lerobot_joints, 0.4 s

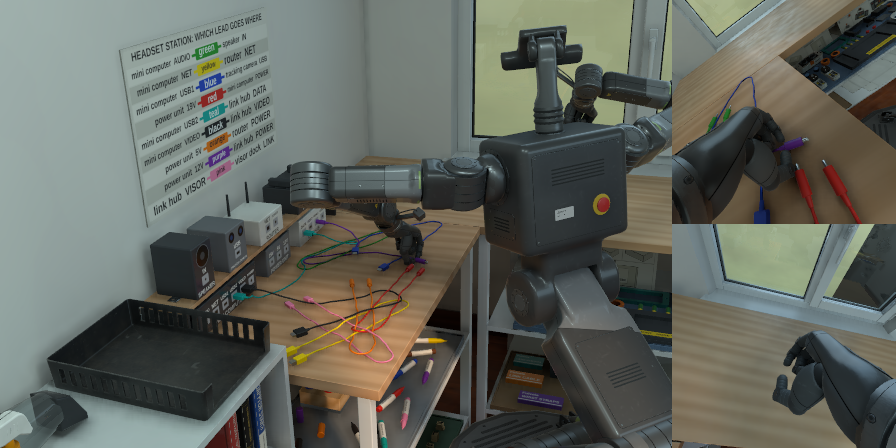R joints 137 81 -100 141 -108 101 -61, 397 -336 268, 35 21 -91, 52 -86 0, 6, tips 17 32 107, 18 62 108, 7 43 74, -10 40 66, -21 39 60. L joints 107 65 -130 126 -102 24 -171, 362 172 -4, -14 -10 -98, -59 81 0, 6, tips 18 -32 106, 18 -62 108, 6 -43 74, -10 -40 66, -21 -39 59. Torso joints 191. Base. Camera -1319 1108 907, 85 -36 -38, -41 -91 -6
{"right_j1.pos": 137.3, "right_j2.pos": 81.3, "right_j3.pos": -100.0, "right_j4.pos": 140.6, "right_j5.pos": -108.2, "right_j6.pos": 101.1, "right_j7.pos": -60.8, "right_grip.pos": 6, "right_thumb_x.pos": 17.4, "right_thumb_y.pos": 31.7, "right_thumb_z.pos": 106.6, "right_index_x.pos": 17.8, "right_index_y.pos": 62.5, "right_index_z.pos": 107.6, "right_middle_x.pos": 6.5, "right_middle_y.pos": 43.1, "right_middle_z.pos": 73.9, "right_ring_x.pos": -9.8, "right_ring_y.pos": 39.8, "right_ring_z.pos": 66.2, "right_little_x.pos": -21.4, "right_little_y.pos": 38.8, "right_little_z.pos": 59.7, "left_j1.pos": 106.7, "left_j2.pos": 65.1, "left_j3.pos": -129.6, "left_j4.pos": 125.6, "left_j5.pos": -101.9, "left_j6.pos": 24.2, "left_j7.pos": -171.1, "left_grip.pos": 6, "left_thumb_x.pos": 17.8, "left_thumb_y.pos": -31.8, "left_thumb_z.pos": 106.3, "left_index_x.pos": 17.8, "left_index_y.pos": -62.3, "left_index_z.pos": 107.7, "left_middle_x.pos": 6.5, "left_middle_y.pos": -43.4, "left_middle_z.pos": 74.4, "left_ring_x.pos": -9.7, "left_ring_y.pos": -40.3, "left_ring_z.pos": 66.0, "left_little_x.pos": -21.0, "left_little_y.pos": -39.2, "left_little_z.pos": 59.3, "t1.pos": 191.0, "forward.pos": 0.0, "left.pos": 0.0, "turn_left.pos": 0.0}

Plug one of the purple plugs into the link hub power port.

{"right_j1.pos": 137.2, "right_j2.pos": 81.3, "right_j3.pos": -100.1, "right_j4.pos": 140.6, "right_j5.pos": -108.3, "right_j6.pos": 101.0, "right_j7.pos": -60.7, "right_grip.pos": 7, "right_thumb_x.pos": 17.7, "right_thumb_y.pos": 30.8, "right_thumb_z.pos": 106.4, "right_index_x.pos": 17.8, "right_index_y.pos": 62.3, "right_index_z.pos": 107.6, "right_middle_x.pos": 6.5, "right_middle_y.pos": 43.2, "right_middle_z.pos": 74.1, "right_ring_x.pos": -9.8, "right_ring_y.pos": 39.8, "right_ring_z.pos": 66.2, "right_little_x.pos": -21.3, "right_little_y.pos": 39.0, "right_little_z.pos": 59.5, "left_j1.pos": 119.7, "left_j2.pos": 58.0, "left_j3.pos": -146.6, "left_j4.pos": 124.7, "left_j5.pos": -96.8, "left_j6.pos": 14.8, "left_j7.pos": -173.1, "left_grip.pos": 7, "left_thumb_x.pos": 17.4, "left_thumb_y.pos": -30.9, "left_thumb_z.pos": 106.4, "left_index_x.pos": 17.8, "left_index_y.pos": -62.1, "left_index_z.pos": 107.7, "left_middle_x.pos": 6.5, "left_middle_y.pos": -43.5, "left_middle_z.pos": 74.6, "left_ring_x.pos": -9.8, "left_ring_y.pos": -40.5, "left_ring_z.pos": 65.5, "left_little_x.pos": -21.6, "left_little_y.pos": -39.1, "left_little_z.pos": 59.7, "t1.pos": 191.8, "forward.pos": 0.0, "left.pos": 0.1, "turn_left.pos": 0.0}
